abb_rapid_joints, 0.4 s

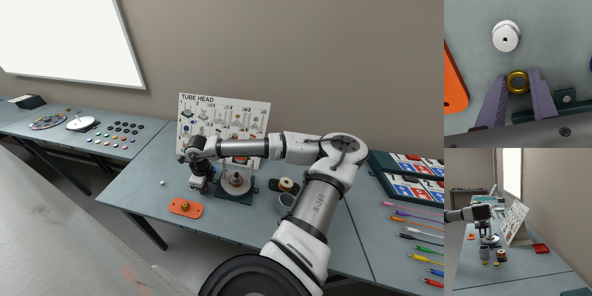R joints 19 101 -94 129 -84 80 5, 501 263 14, 0 0 -100, 97 24 0, 25. Torso joints 597. Base. Camera 243 39 545, 65 35 -68, 47 -88 0
MoveAbsJ [19.2,101.1,-93.6,129.5,-83.8,80.4,5.3], vmax, fine, tool0;
g_MoveTo 24.9;
Set_torso [597.4];
Set_base [0.0,0.0,0.0];

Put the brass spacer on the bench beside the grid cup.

MoveAbsJ [19.2,100.9,-93.9,129.4,-84.0,80.3,5.3], vmax, fine, tool0;
g_MoveTo 37.9;
